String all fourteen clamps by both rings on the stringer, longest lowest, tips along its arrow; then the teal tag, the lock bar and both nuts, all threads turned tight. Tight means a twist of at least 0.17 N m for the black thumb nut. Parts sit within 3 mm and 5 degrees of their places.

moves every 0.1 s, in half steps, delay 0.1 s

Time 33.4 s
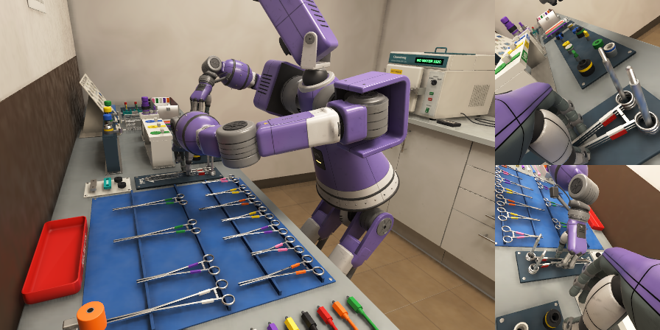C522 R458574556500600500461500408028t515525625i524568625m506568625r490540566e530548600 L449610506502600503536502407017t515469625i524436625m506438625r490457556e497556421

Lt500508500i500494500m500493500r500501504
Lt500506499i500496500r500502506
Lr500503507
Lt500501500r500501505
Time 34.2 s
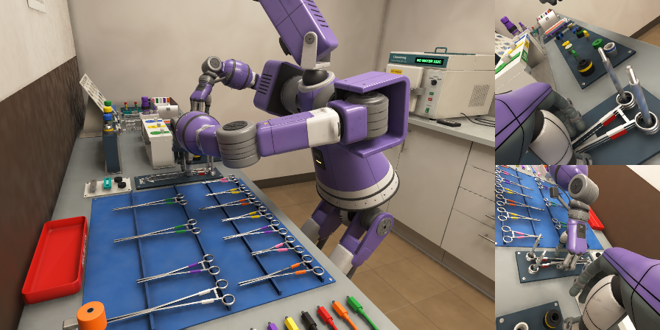C522 R458574556500600500461500408028t515525625i524568625m506568625r490540566e530548600 L449610506502600503536502407031t515476624i524431625m506430625r490459565e497556421

L503446476
L510458438
L517482407
L517494396e530494409
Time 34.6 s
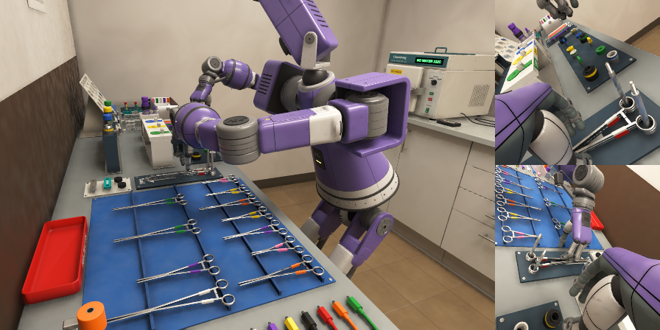C522 R458574556500600500461500408028t515525625i524568625m506568625r490540566e530548600 L450602500502600502536502407031t515476625i524430625m506430625r490459566e497552415

L519500393
L516500392498500501500
L518502391
L517500394
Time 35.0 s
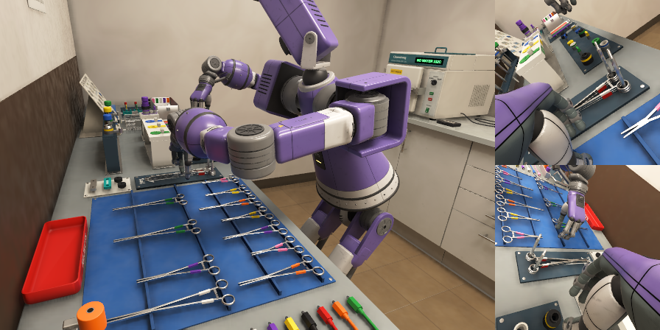C522 R458574556500600500461500408028t515525625i524568625m506568625r490540566e530548600 L454601478501600502537502407031t515476625i524430625m506430625r490459566e505552395

L516500392e550498432
L517502394497502499500e553494435
L518500391e557496440
L517500394e560500445
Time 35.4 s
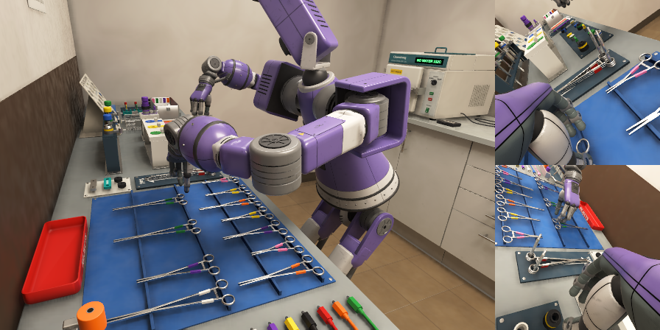C522 R458574556500600500461500408028t515525625i524568625m506568625r490540566e530548600 L457601455501600502536501407031t515476625i524430625m506430625r490459566e516552380

L517500394e558500452
L518502391e558500457
L517500394498500501500e554500464
L516500392e554498466
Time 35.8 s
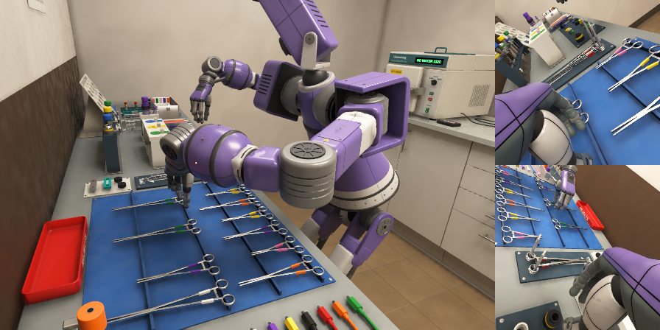C522 R458574556500600500461500408028t515525625i524568625m506568625r490540566e530548600 L461601433501600502536501407031t515476625i524430625m506430625r490459566e528553370

L517500394e548496472
L516500392e545494475
L517500390
L517500394
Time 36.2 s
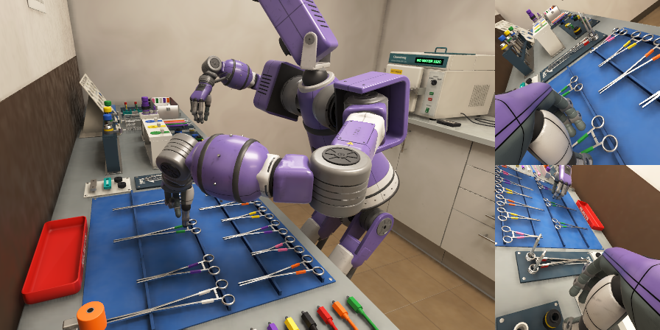C522 R458574556500600500461500408028t515525625i524568625m506568625r490540566e530548600 L464601410501600501536501407031t515476625i524430625m506430625r490459566e540552363

L517500394498500501500
L517502396
L517500394
L517500394e507488496
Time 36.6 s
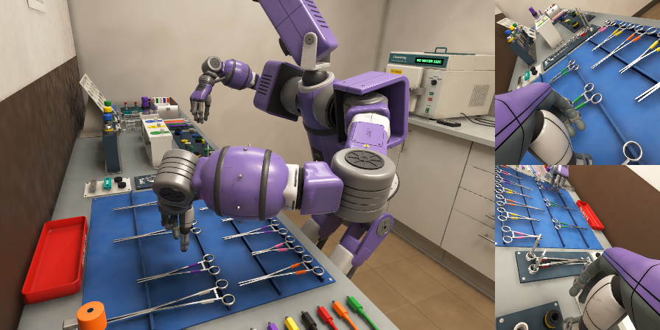C522 R458574556500600500461500408028t515525625i524568625m506568625r490540566e530549600 L468601387500600501536501407031t515476625i524430625m506430625r490459566e546552360

L517504394
L516512398498500501500
L516524411
L510530440
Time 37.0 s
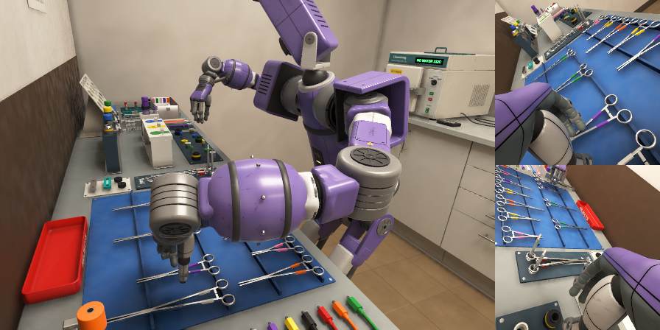C522 R458574556500600500461500408028t515525625i524568625m506568625r490540566e530548600 L472602365500600501536501407031t515476625i524430625m506430625r490459566e547551360

L504528467
hold
L499504498
hold
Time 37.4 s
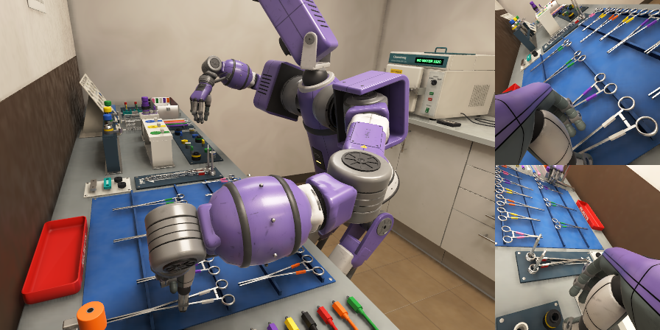C522 R458574556500600500461500408028t515525625i524568625m506568625r490540566e530548600 L473607357500600500536500407031t515476625i524430625m506430625r490459566e545553361

hold
L498516501t500494500i500504500m500504500
L497530499
L498526501t500494500i500504500m500504501
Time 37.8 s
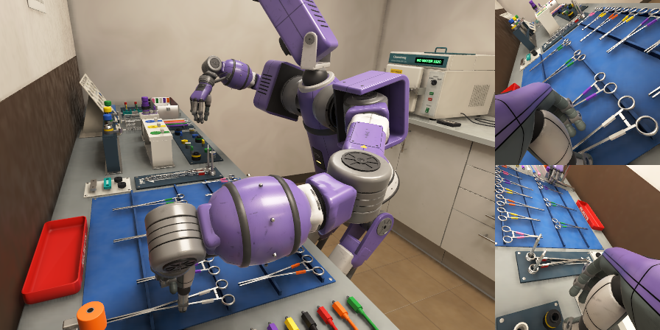C522 R458574556500600500461500408028t515525625i524568625m506568625r490540566e530548600 L473608357500600500536500407029t515475625i524431625m506431625r490459566e544553361

Lt500495500i500505500m500504500
Lt500496500m500505500
Lt500495500i500505500m500505500
Lt500500499i499500500m500505500
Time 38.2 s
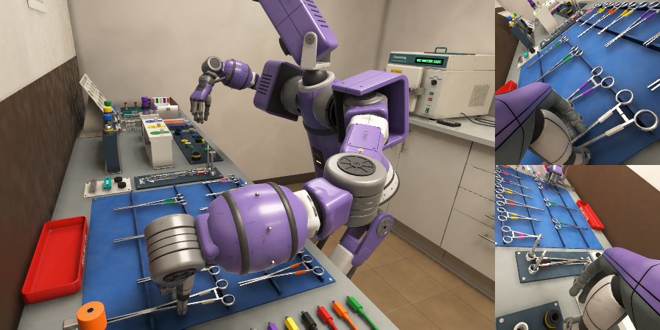C522 R458574556500600500461500408028t515525625i524568625m506568625r490540566e530548600 L473611357500600500536500407016t515468625i524437625m506437625r490459566e544555362

Lt500498499i499501500m501500500
Lt501493498i499503499m500501499
Lt501488497i500505498m500503498r500500497
Lt501488497i500506498m499504498
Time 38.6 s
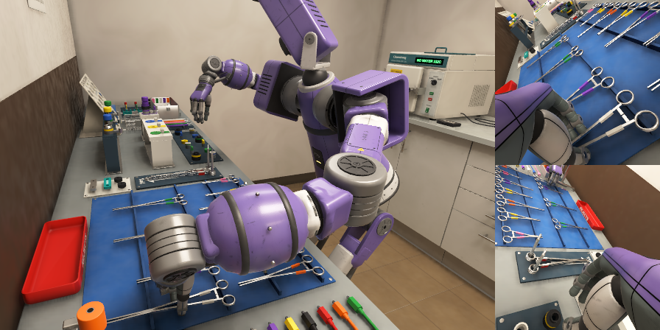C522 R458574556500600500461500408028t515525625i524568625m506568625r490540566e530548600 L473611357500600500536500407015t515468624i523437626m507439625r490459566e544555362

Lt501490497r500500497
Lm500505498r500500497
hold
L500496500r500500497
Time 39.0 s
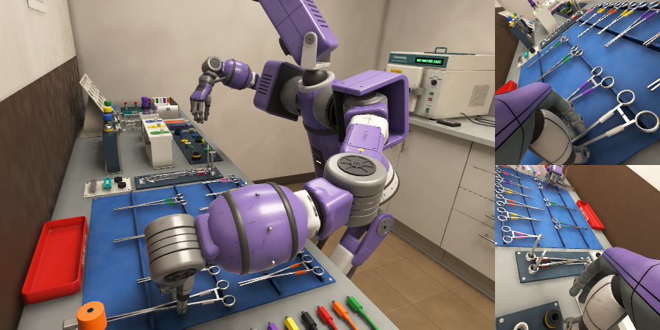C522 R458574556500600500461500408028t515525625i524568625m506568625r490540566e530548600 L473611357500600500536500407013t515467624i524438625m506439625r490459562e544555362

L499472504
L497446518r500499497
L490444549e518474490
L486458582500498500500
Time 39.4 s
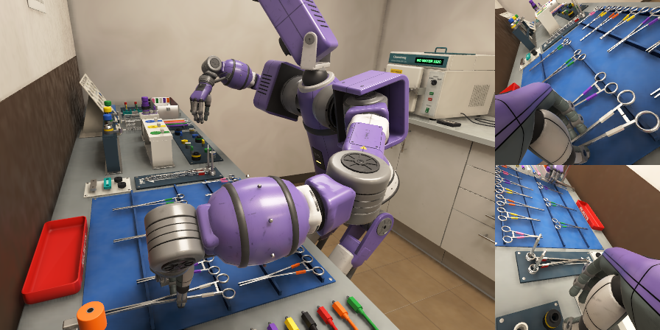C522 R457574556500600500461500408028t515525625i524568625m506568625r490540566e530548600 L473606358500600500536500407013t515467624i524438625m507439625r490459558e545553361

L484474602r500499498
L483480606
L482482609
L482484609e487494504
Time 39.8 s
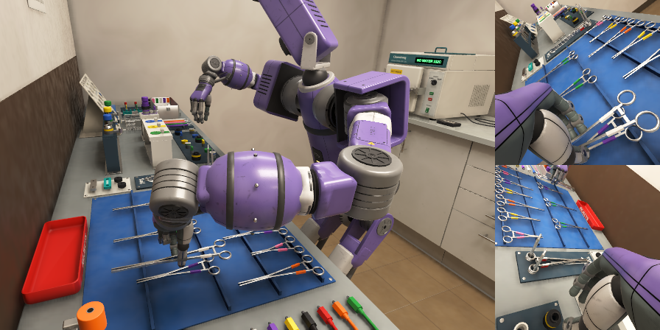C522 R458574556500600500461500408028t515525625i524568625m506568625r490540566e530548600 L469599377500600499537499407013t515467624i524438625m507439625r490458556e548551360

L483484606502498499500e479490507
L483482606e471490509
L484482608
L483484606
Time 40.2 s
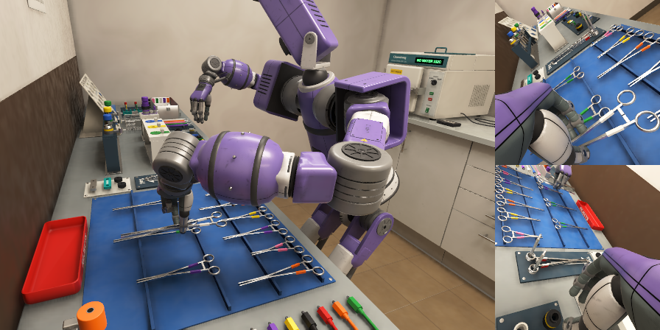C522 R458574556500600500461500408028t515525625i524568625m506568625r490540566e530548600 L466596400500600500538499407013t515467624i524438625m507439625r490458556e543549361

L483482606501498502500
L483482604
L483482604e448488529
L482482609e444484535
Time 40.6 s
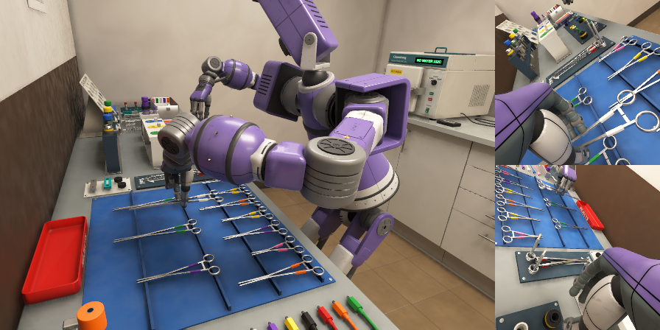C522 R458574556500600500461500408028t515525625i524568625m506568625r490540566e530549600 L462592422500600499539499408013t515467624i524438625m507439625r490458556e534549365

L483484606e443486539
L483484606502498499500t502490498r500499500e441490546
L483484604e440488550
L481482607e440484557
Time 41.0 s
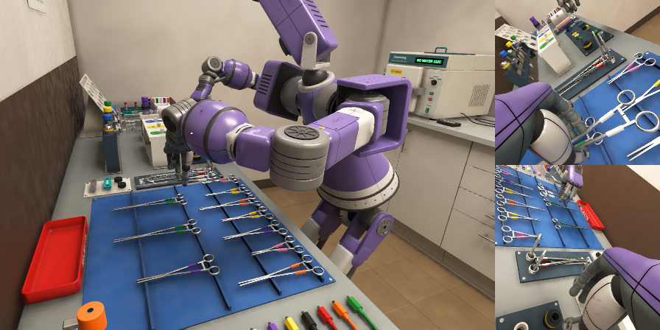C522 R458574556500600500461500408028t515525625i524568625m506568625r490540566e530548600 L459589444500600500539500408013t515467624i524438625m507439625r490457555e522546374

L483484606
L483480606501498502500
L485484605
L483484606e453482576
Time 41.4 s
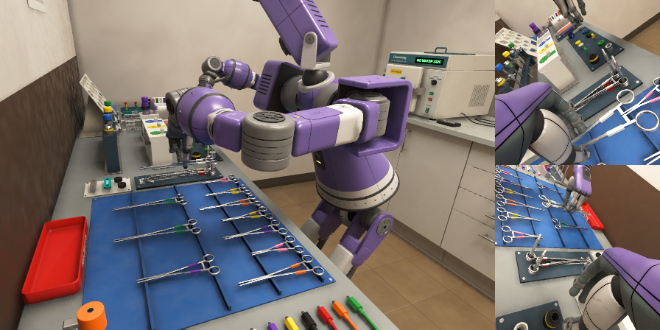C522 R458574556500600500461500408028t515525625i524568625m506568625r490540566e530548600 L455585467500600500540500408013t516467625i524438625m507439625r490457556e509542387

L483486604e456480581
L483490606e460484586
L483496606
L485504604
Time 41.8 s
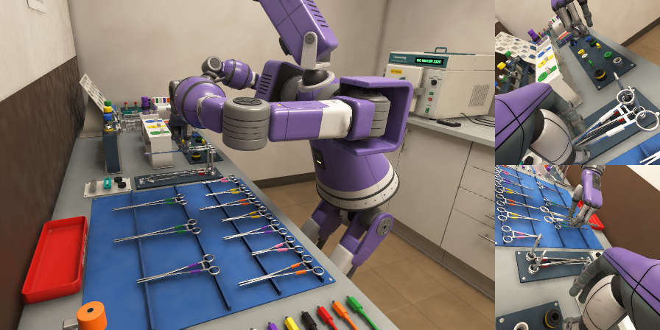C522 R458574556500600500461500408028t515525625i524568625m506568625r490540566e530548600 L452582489500600500540500408013t516467625i524438625m507439625r490457556e499539405

L487516578
L492528547
L497522516
hold
